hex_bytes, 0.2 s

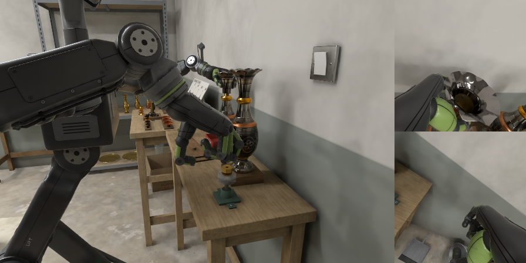R 16 189 397, 0 100 0, 100 0 7, 26, tips 17 18 106, 16 76 108, 6 44 74, -10 40 66, -21 39 59. L 125 123 1065, 20 51 -84, -97 -1 -23, 35, tips 14 -21 124, 24 -71 125, 6 -71 125, -10 -42 56, -22 -42 51. Base. Camera 429, -1 30 96, 100 2 0

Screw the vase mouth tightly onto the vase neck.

800800800800800800B9D8008008008008008008008008008008008008008008007DF80380E800800800CAC800800800800800800800800800800800800800800800800800800
